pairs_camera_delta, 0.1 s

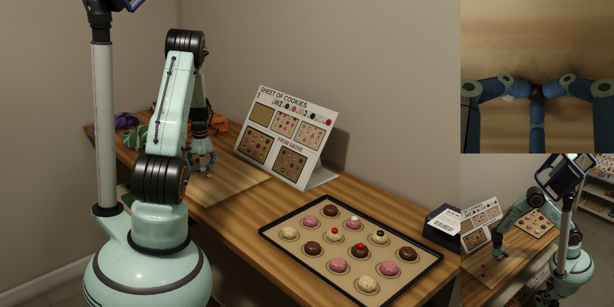R -105 71 1609, 2 90 44, -14 -43 89, 16, tips 0 -17 132, 13 8 132, -14 8 132. Base. Camera 797, -2 -90 -44

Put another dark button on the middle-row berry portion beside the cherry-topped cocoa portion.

position x=+19 y=-16 z=-29 rotation rx=+0.1 ry=+0.0 rz=+0.0 grip=-15 thumb thumb_x=+0 thumb_y=+4 thumb_z=-1 index index_x=-4 index_y=-2 index_z=-3 middle middle_x=+5 middle_y=-3 middle_z=-2 | base forward=+0 left=+0 turn_left=+0.0
